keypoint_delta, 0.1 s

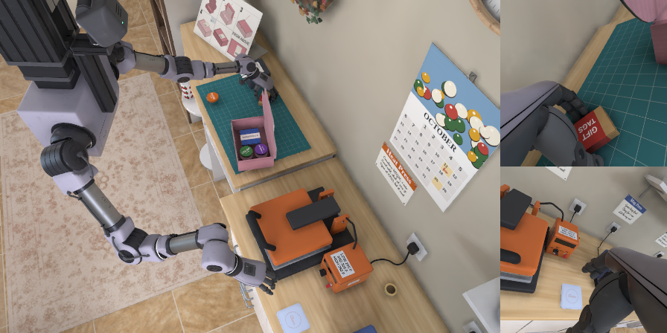R -19 1273 417, 0 100 0, 100 0 -7, 96, tips 15 -12 123, 26 105 124, 5 106 125, -16 106 122, -40 102 103. L 35 1475 1378, 0 100 0, -97 0 26, 63, tips 15 -8 124, 24 -86 125, 5 -85 125, -11 -40 66, -27 -38 59. Base. Camera 1497, -2 83 55, 100 3 0

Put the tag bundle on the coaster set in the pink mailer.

R500500500t500500500 L500501500494499501503501500t500500500i500500500m500500500r500500500l500500500 B500500500
